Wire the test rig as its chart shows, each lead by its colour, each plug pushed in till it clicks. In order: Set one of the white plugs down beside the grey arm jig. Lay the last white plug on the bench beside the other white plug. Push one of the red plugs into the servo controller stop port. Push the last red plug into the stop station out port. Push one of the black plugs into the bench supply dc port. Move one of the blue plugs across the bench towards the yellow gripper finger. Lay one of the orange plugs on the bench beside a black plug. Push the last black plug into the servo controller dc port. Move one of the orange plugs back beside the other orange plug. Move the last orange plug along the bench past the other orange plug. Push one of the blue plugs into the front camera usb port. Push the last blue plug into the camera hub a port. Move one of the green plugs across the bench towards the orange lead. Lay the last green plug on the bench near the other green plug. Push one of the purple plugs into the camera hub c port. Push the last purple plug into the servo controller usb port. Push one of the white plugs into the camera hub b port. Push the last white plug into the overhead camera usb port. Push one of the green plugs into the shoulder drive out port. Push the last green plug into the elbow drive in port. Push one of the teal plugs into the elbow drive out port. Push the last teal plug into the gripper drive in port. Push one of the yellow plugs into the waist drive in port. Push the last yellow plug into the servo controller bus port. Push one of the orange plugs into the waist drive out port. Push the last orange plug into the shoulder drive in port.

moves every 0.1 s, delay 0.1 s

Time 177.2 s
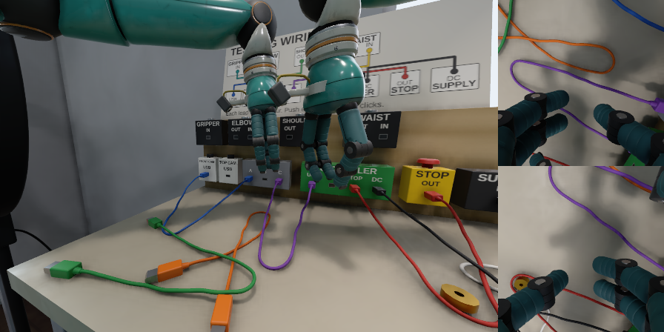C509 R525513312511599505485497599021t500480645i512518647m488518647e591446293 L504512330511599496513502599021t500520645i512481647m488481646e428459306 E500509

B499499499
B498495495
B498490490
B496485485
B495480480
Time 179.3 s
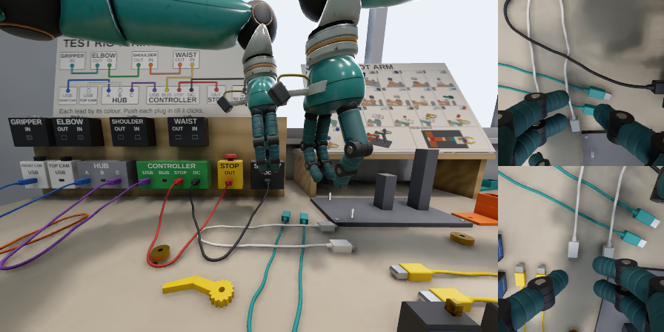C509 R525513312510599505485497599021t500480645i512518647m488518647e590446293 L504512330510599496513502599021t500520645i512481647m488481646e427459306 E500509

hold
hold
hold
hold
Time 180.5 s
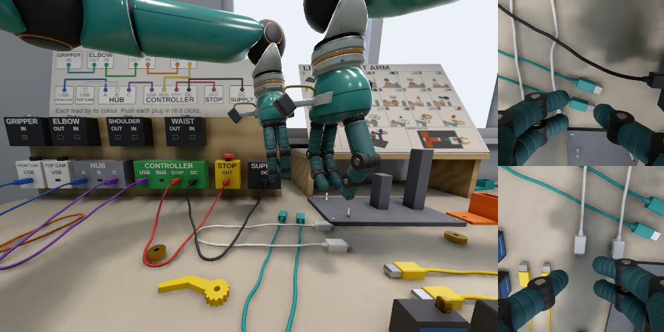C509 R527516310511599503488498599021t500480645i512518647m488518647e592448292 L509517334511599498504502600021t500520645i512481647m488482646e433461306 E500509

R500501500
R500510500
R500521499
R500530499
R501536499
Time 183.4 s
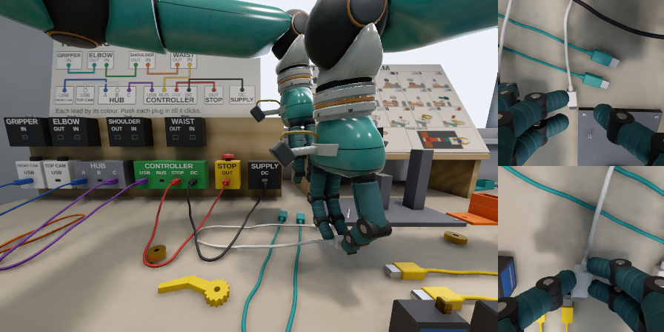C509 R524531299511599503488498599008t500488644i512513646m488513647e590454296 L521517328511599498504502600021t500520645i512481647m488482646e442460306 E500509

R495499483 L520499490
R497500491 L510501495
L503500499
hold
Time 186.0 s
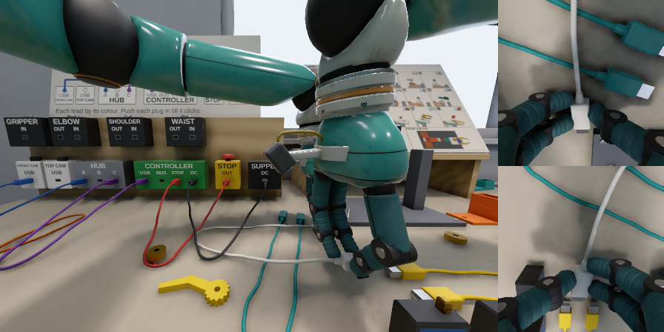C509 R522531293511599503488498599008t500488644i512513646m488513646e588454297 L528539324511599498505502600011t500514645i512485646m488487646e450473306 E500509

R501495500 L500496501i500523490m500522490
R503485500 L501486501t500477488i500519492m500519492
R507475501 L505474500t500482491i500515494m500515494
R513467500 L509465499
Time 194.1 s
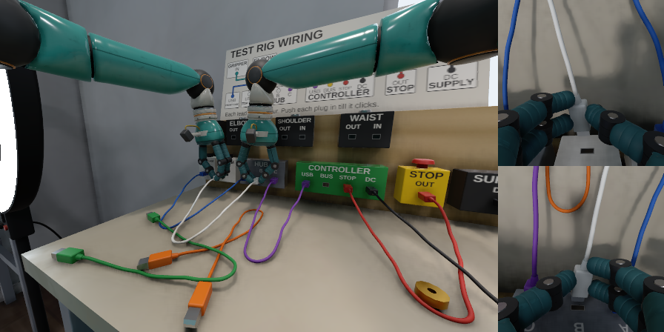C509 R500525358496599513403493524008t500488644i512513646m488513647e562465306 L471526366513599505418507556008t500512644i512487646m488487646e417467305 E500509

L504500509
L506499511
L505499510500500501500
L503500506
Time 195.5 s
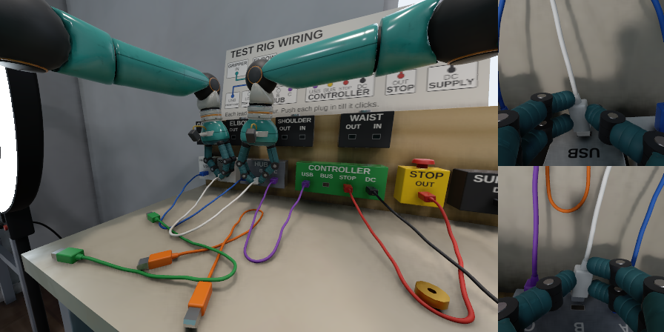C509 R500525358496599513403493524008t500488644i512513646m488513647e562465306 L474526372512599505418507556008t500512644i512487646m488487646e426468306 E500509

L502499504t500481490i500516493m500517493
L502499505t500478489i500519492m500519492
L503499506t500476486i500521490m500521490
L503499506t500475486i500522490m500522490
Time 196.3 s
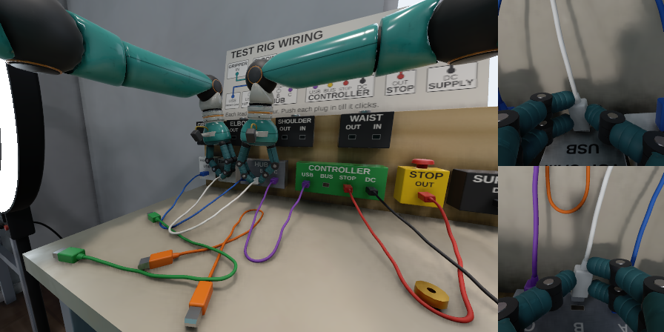C509 R500525358496599514403493524008t500488644i512513646m488513647e562465306 L474526373511599504418507556008t500512644i512487646m488487646e429468307 E500509

L501500501
L501499501501500499500
hold
hold
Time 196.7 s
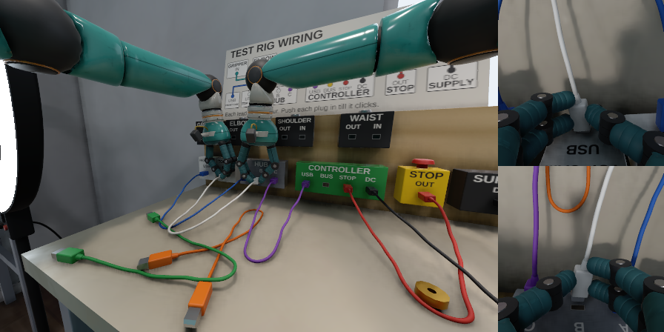C509 R500525358496599513403493524008t500488644i512513646m488513647e562465306 L474526373512599504418507556008t500512644i512487646m488487646e429468307 E500509

hold
R501500501500499500500 L500499499501500499500
R501500502 L499499496
R501500502499499500500 L498499494501500500500
R501500501499498500500 L498499495
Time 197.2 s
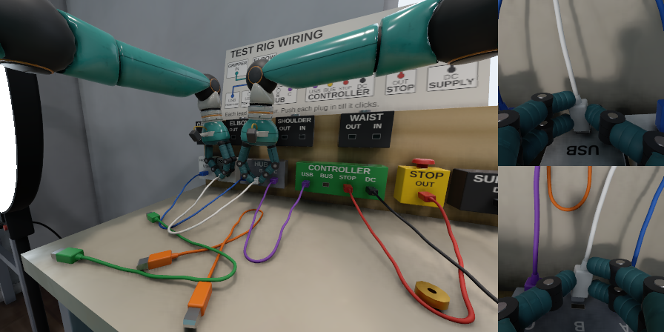C509 R500525358496599513403493523008t500488644i512513646m488513647e562465306 L474526372512599505418507556008t500512644i512487646m488487646e426468306 E500509

R501500502499497501500 L499499498t500479489i500518492m500518492
R501500503499497501500 L501500500t500482491i500515493m500515493
R502500504 L501500503
R502500505 L502500504i500515494
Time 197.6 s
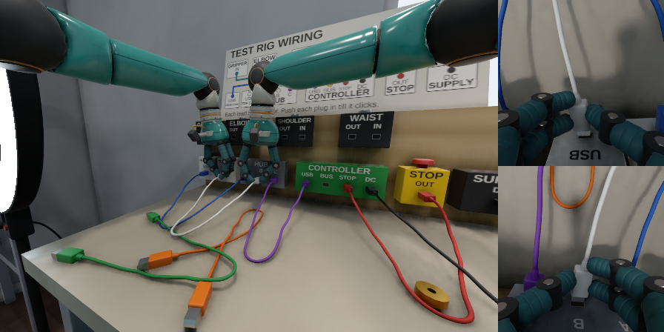C509 R501525359495599512402492520008t500488644i512513646m488513647e562466306 L474526371512599506418507556008t500512644i512487646m488487646e424468306 E500509

R502500505 L503500505
R502500505 L503500505
R503500506t500519490m500483492 L503499506t500479489i500518492m500518492
R504500507t500522489i500483493m500480491 L504499507t500477487i500520491m500520491
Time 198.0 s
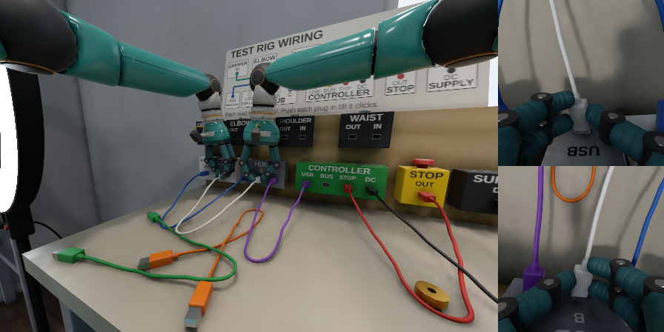C509 R502525361495599511402493519008t500488644i512513646m488513647e561466306 L474526373512599505418507556008t500512644i512487646m488487646e428469307 E500509

R504500508t500524486i500481491m500478489 L504499508501500499500t500474486i500522490m500522490
R505501510t500526486i500479491m500477489 L505499510
R506501511 L505499511
R507500512 L506499511t500474485m500522489
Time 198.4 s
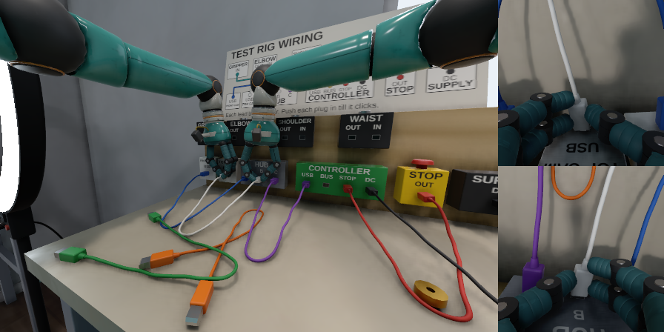C509 R502525362494599510402492519008t500488644i512513646m488513647e561467307 L475526374512599505418507556008t500512644i512487646m488487646e431469307 E500509

R507500514 L506499511
R508501516 L507499513
R501502502500500500500 L501502503500500500500
R501501502501501500500
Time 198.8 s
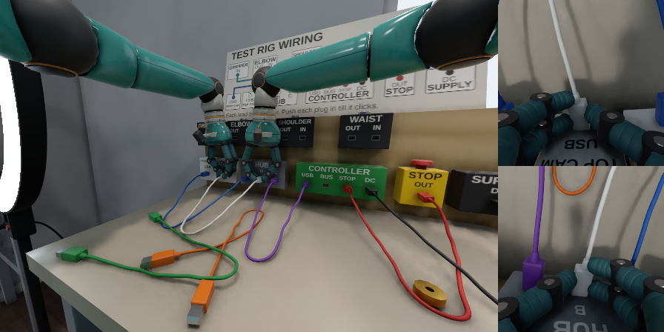C509 R503525364494599510402493519008t500488644i512514646m488513647e560467307 L475526375511599503418508557008t500511644i512487646m488486647e435469308 E500509

hold
L503501504
hold
hold
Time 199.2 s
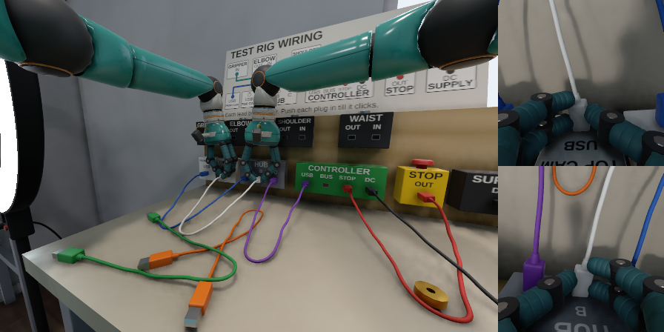C509 R502525363494599511402492519008t500488644i512513646m488513647e560467307 L474526375511599503418508557007t500511644i512487646m488487646e433469307 E500509

R502500503501501499500 L502502504t500475486
R502498501t500519490i500484493m500482492 L501501503t500481490i500517493m500517492
R499492495t500505497i500495498m500494497 L498494497t500495497i500505497m500506497
R495484489500499500500t500494501i500504500m500504499 L494486489500498500500t500506501i500496500m500497500
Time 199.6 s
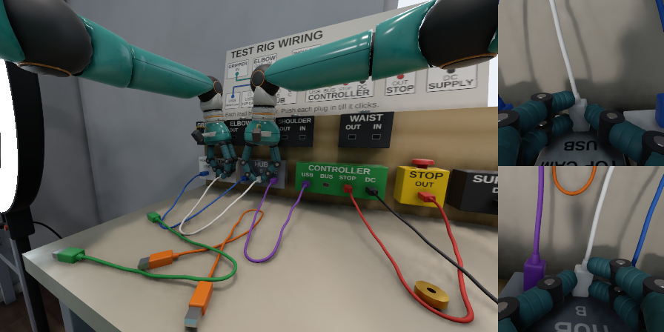C509 R502525363495599511402493520008t500488644i512513646m488513647e560467306 L474526374512599503418508557008t500511644i512487646m488486646e432469307 E500509

R490477484500495500500t500492501i500506500m500505499 L487478479500493500500t500508501i500494500m500495500
R486477482501489500500t500491502i500507501 L480476471500486500500t500509502m500494501
R482488485500484499500t500495501i500504501m500504501 L473487466500479500500t500505501i500496501
R479498488499481499500 L470498463500473501500m500499500e446492481
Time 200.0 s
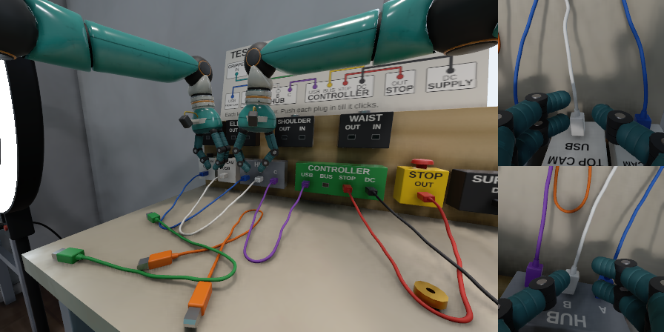C509 R497516356494599512401493508020t500481645i512518646m488518646e561463306 L468518365511599506410507544020t500519645i512482646m488482647e417465305 E500509

R476500488500479499500 L470501461499471501500e451491478
R475499487500479499500 L471500458499471500500e457491477
R474499487500479499500 L472501458499472500500
R473501488500479499500 L473502459499472501500
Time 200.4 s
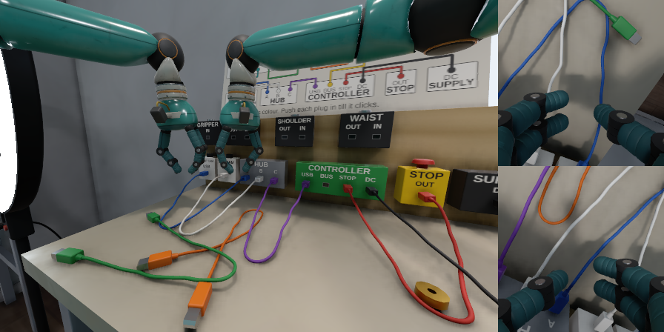C509 R487516350493599509403495477022t500480645i512519647m488519647e555463306 L455518347506599511400506502021t500520645i512481646m488482647e395461295 E500509

R471501488500479499500 L475501460499471501500
R470500488501479499500 L477501459499471501500
R469500488501480499500e476498497 L478501459499472501500
R467501487501479499500e473497496 L480500460499471501500
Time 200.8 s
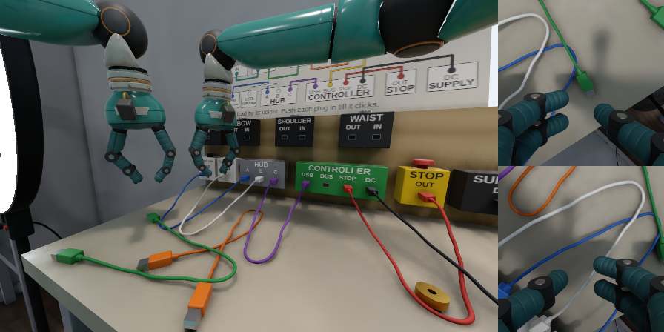C509 R474516345492599507415497447022t500480645i512519647m488519647e546463306 L444518329500599512408505460021t500520645i512481646m488482647e381458285 E500509

R466500487500479500500 L481500461499471501500
R465500487500479500500 L482500462498472501500e484490478
R464500486501480499500 L484501463498472500500
R464500485501481499500 L486500466499473500500
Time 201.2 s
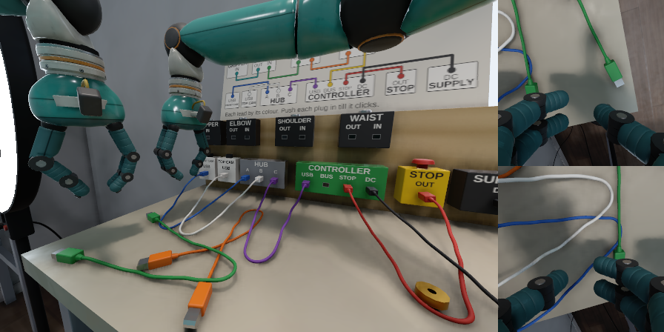C509 R458517339490599505436498423022t500480645i512519647m488519647e532463303 L435518312494599510434504425021t500520645i512481646m488482647e373455274 E500509

R470501487501484500500 L489501472499478501500
R479500491501489500500 L493500481499485501500
R490500496501494500500 L497500491499492500500
hold
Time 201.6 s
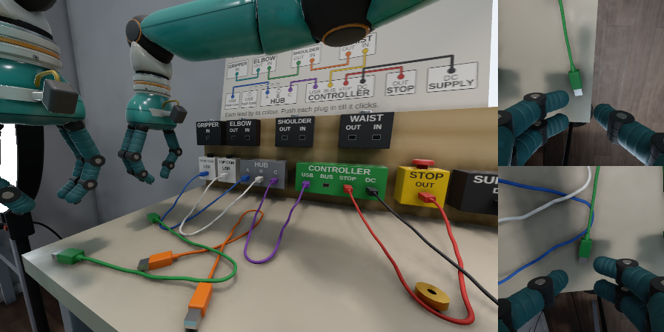C509 R447517334490599504453499412022t500480645i512519647m488519647e520463299 L431518302491599508457503410021t500520645i512481646m488482647e368453267 E500509

L500500500
hold
R499502500
R497511502499503501500
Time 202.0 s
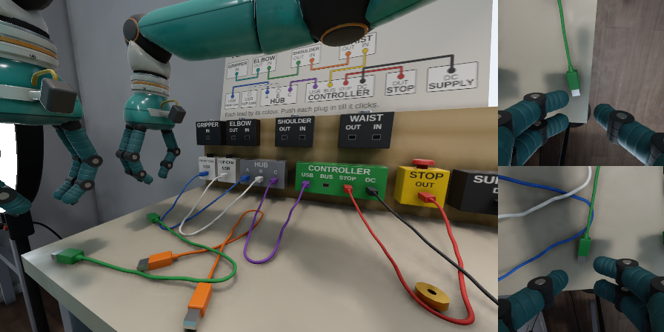C509 R447517334490599505455500411022t500480645i512519647m488519647e519463299 L431518301491599507459503409021t500520645i512481646m488482647e368453267 E500509

R495521503499505501500
R493530504499507501500
R492534504499507500500
R494532503500505500500
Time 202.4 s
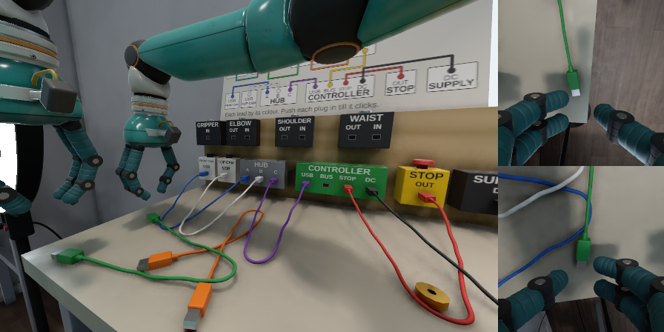C509 R444527336489599503447497415022t500480645i512519647m488519647e516469298 L431518301491599507458502409021t500520645i512481646m488482647e368453267 E500509

R498527500
R502518498
R505511496e510502506
R506505495
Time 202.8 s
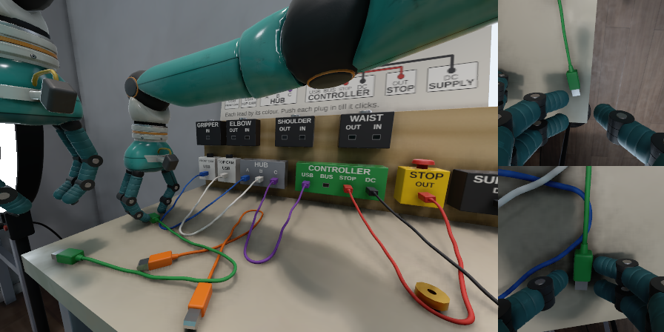C509 R444538335489599504445498417022t500480645i512519647m488519647e514475296 L431518301491599507458503409021t500520645i512481646m488482647e368453267 E500509

R506503495
hold
hold
hold
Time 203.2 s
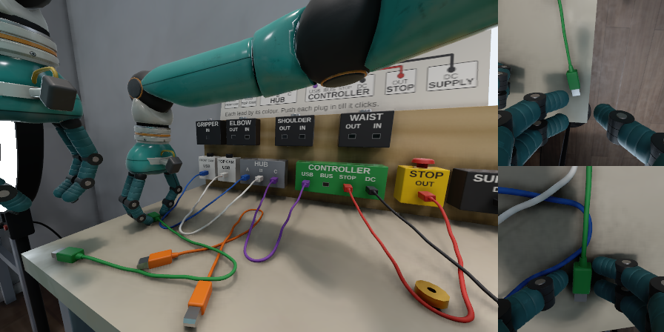C509 R445538334489599504445498417021t500480645i512518646m488519647e519474299 L431518301491599507458503409021t500520645i512481646m488482647e368453267 E500509

R501502499
R502502498500499500500i500501501
Rt500501500
hold
hold
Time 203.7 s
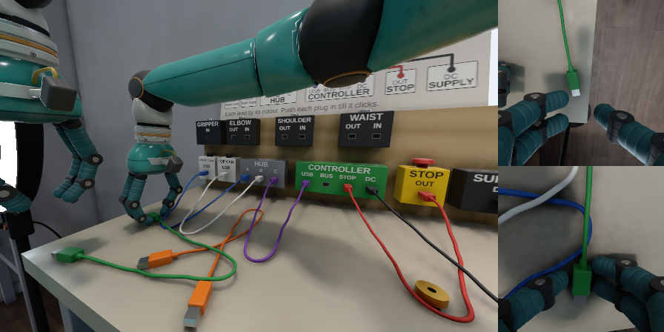C509 R446538334489599504446498416021t500480645i512518646m488519647e519474299 L431518301491599507458503409021t500520645i512481646m488482647e368453267 E500509

Rt500505500i500496501m500495500
hold
Rt500505500i500496500m500495500
Rt500505500i500495500m500494500
Rt500505499i500496499m500496499
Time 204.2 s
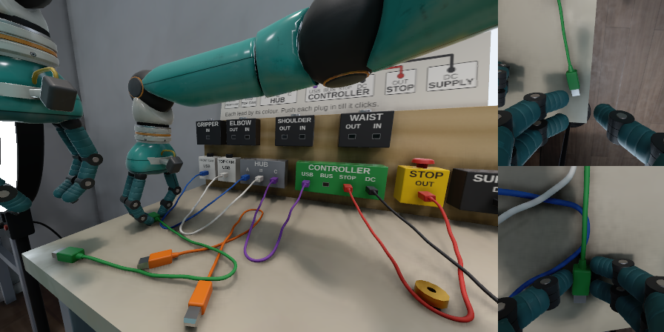C509 R446538333489599504446497416014t500485646i512516647m488515647e519474299 L431518301491599507458503409021t500520645i512481646m488482647e368453267 E500509

Rt500516493i500486495m500487495
Rt500526486i500478491m500479490
Rt500528484i500476490m500477489
R501497501
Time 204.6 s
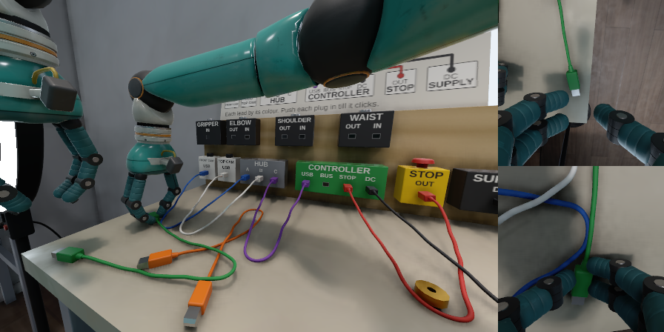C509 R446538333489599504446497416009t500487645i512513646m488513647e519474299 L431518301491599507458503409021t500520645i512481646m488482647e368453267 E500509

R501490502 L500499501
R500480504500499500500t500524487i500481491m500479490 L501498503
R500472508501499499500t500518491i500485494m500484493 L503498506
R501473510501499499500 L503498507
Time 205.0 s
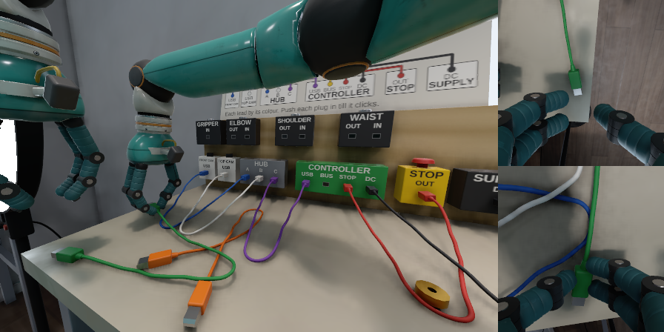C509 R446532335489599504446498416008t500488645i512513646m488513647e519472299 L431517302491599507459503409021t500520645i512481646m488482647e368453267 E500509

R500480510 L503499508
R500490508501499500500i500485494 L503500506499500501500
R500496503
L500500500500500500500
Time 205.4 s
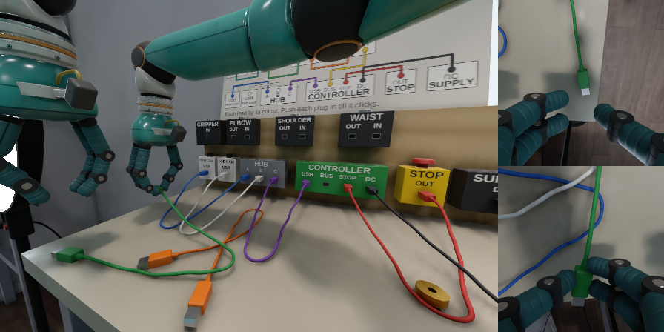C509 R446525338490599505447499415008t500488645i512513646m488513647e517468298 L433517305490599506458501409021t500520645i512481646m488482647e370453270 E500509

hold
hold
hold
L499509500500496500500
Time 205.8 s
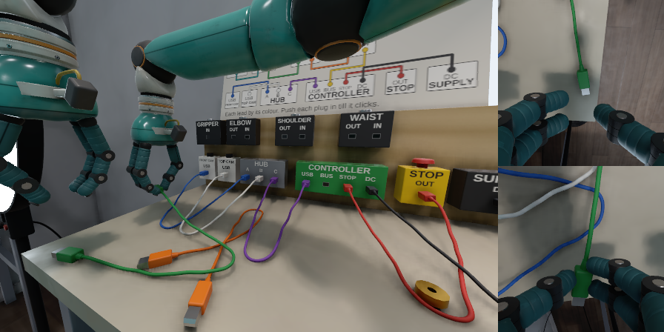C509 R446524338490599506447499415008t500488645i512513646m488513647e517468298 L433517305491599506458502409021t500520645i512481646m488482647e370453270 E500509

L499519500500492500500
L500528500500493500500e501509505
L500533501500496500500e502509506
L500534501500498500500
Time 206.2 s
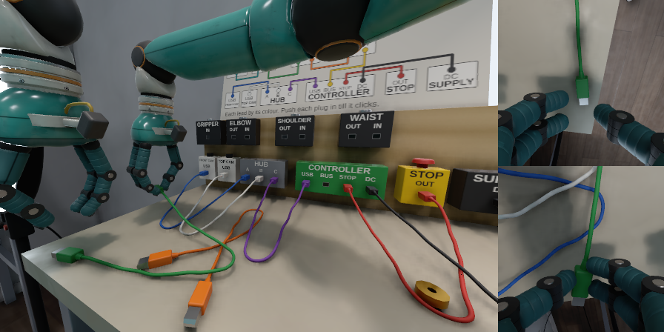C509 R446525338490599506447499415008t500488645i512513646m488513647e517468298 L432526305490599505467501406021t500520645i512481646m488482647e370456272 E500509

R500500500 L500532500
L500524500
L499514500
L500507499
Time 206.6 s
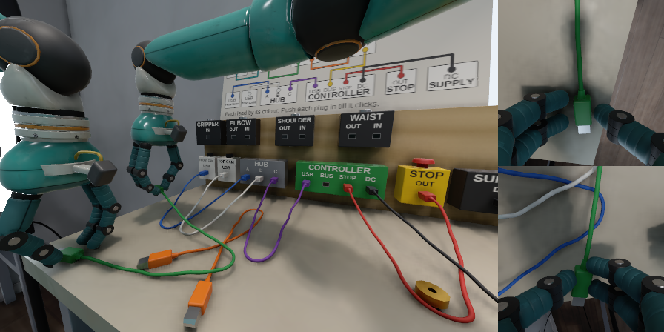C509 R446525338490599506447499415008t500488645i512513646m488513647e517468298 L432538305490599505468501405021t500520645i512481646m488482647e371461274 E500509

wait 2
L500501500500500500500
Lt500496500i500503500m500504500
Lt500495500i500504500m500505500
hold
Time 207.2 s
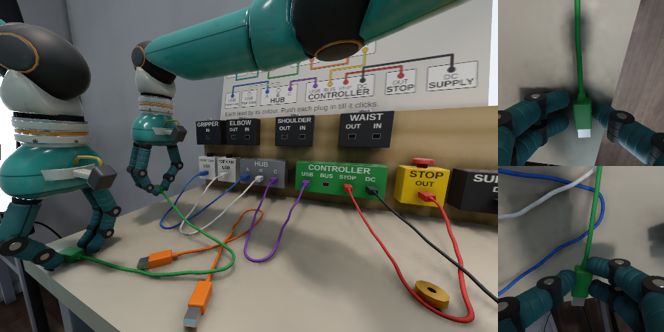C509 R446525338490599506447499415008t500488645i512513646m488513647e517468298 L432539305490599505468502405020t500520645i512482646m488482646e371462274 E500509

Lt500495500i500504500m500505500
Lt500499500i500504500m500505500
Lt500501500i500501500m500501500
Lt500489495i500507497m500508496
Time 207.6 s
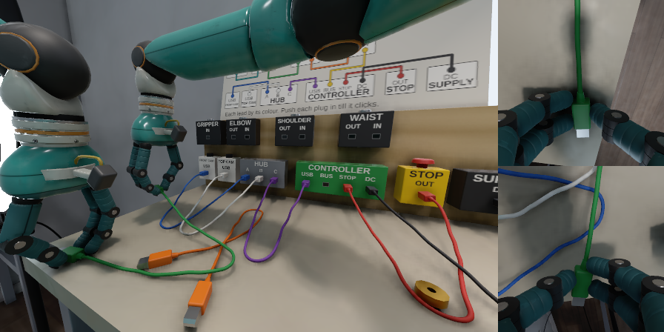C509 R446524338490599506447499415008t500488645i512513646m488513647e517468298 L432539305490599505468502405013t500516646i512485647m488487647e371462274 E500509

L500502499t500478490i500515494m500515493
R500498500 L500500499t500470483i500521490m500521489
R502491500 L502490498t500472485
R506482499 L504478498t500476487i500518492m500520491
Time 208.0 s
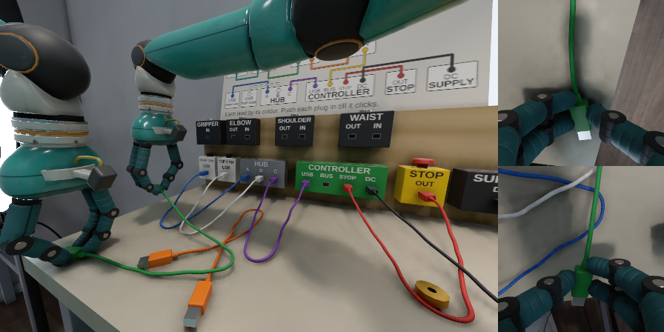C509 R447524338490599506447499415008t500488645i512513646m488513647e517467298 L432539305490599505468502405008t500512644i512488645m488488646e371462274 E500509

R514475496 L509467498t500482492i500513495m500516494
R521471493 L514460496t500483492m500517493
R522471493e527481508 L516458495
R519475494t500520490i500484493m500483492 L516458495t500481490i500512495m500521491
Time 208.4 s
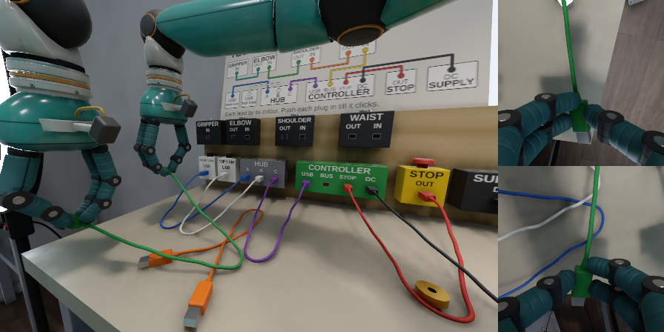C509 R453512336490599506447500415008t500488645i512513646m488513647e525462301 L437523303490599506468502405005t500511644i512491644m488486647e372457275 E500509

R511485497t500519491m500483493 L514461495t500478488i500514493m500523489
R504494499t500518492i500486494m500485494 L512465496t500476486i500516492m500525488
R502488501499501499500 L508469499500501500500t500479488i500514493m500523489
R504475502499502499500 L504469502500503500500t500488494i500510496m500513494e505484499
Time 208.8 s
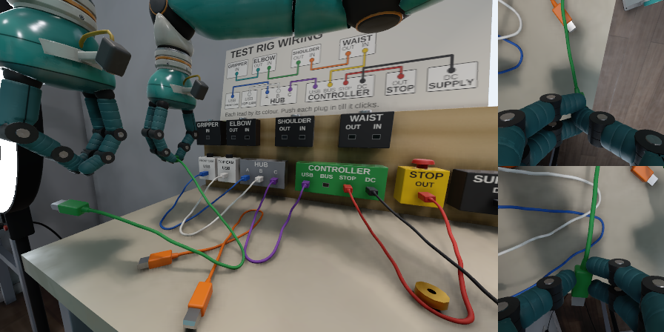C509 R458507335490599506447499415008t500488645i512513646m488513647e532458303 L443507302490599506467502405000t500500639i512496642m488497643e376451277 E500509

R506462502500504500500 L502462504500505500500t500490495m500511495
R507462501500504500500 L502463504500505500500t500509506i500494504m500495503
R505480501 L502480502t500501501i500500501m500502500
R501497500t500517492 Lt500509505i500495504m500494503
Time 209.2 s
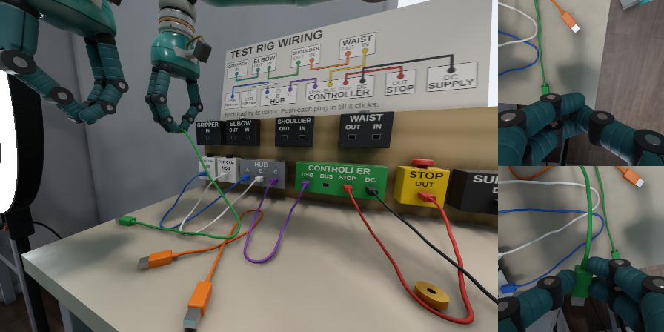C509 R460492336490599506443499418008t500488645i512513646m488513647e531451301 L444492303491599507461503408000t500503642i512494644m488495645e378444277 E500509

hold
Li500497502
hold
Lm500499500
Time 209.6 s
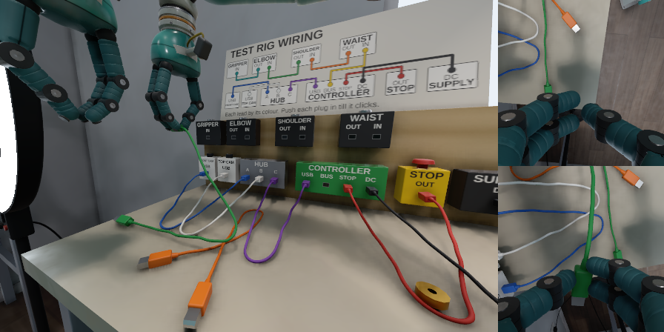C509 R460492336491599505443499418008t500487645i512513646m488513647e531450301 L444492303490599506461502408001t500510645i512491647m488491647e379444277 E500509

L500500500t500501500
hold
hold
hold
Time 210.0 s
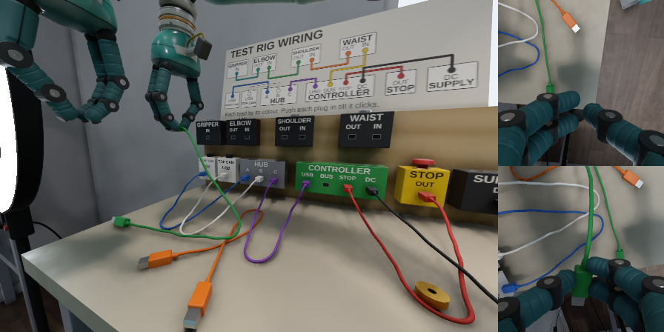C509 R460492336491599505443499418008t500487645i512513646m488513647e531450301 L444492303490599506461502408002t500510645i512491647m488491647e379444277 E500509

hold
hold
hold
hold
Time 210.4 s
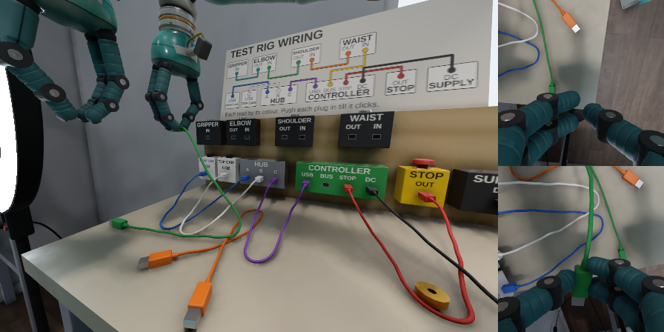C509 R460492336491599505443499418008t500487645i512513646m488513647e531450301 L444492303490599506461502408003t500511645i512491647m488491647e379444277 E500509

R504501501500502500500 L496509508500501500500t500508500i500491500m500492500
R509502502500505500500 L492518518t500509500m500491500
R514503504500507500500 L488528527500502500500i500492500
R517504504500508500500 L486534533500503500500
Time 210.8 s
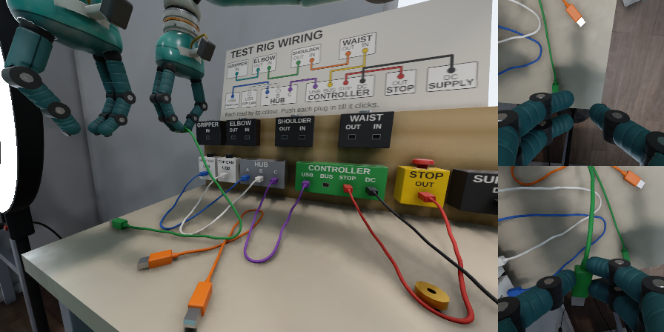C509 R463493336491599506439499420008t500487645i512513646m488513647e533450302 L442497308491599506460502408016t500517645i512484647m488484647e378446277 E500509

R517504504500509500500 L484537535500503500500
R516503504500509500500 L485536534500503500500
R514503503500507499500 L488529527
R510503502500505499500 L491521519501502500500
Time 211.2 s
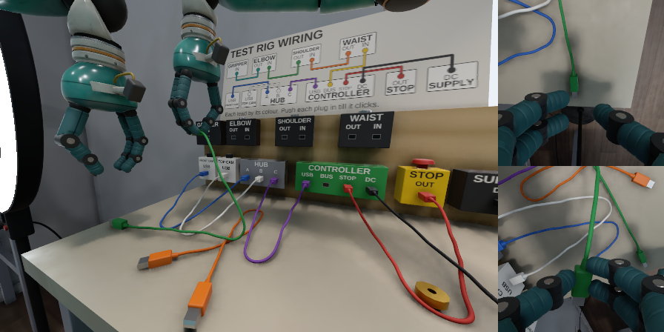C509 R470494338492599507430499429008t500487645i512513646m488513647e541451303 L435513323491599505456501410020t500520645i512482647m488482647e377454279 E500509

R505501501 L495511510
hold
R500500500500500500500
R500500500
hold
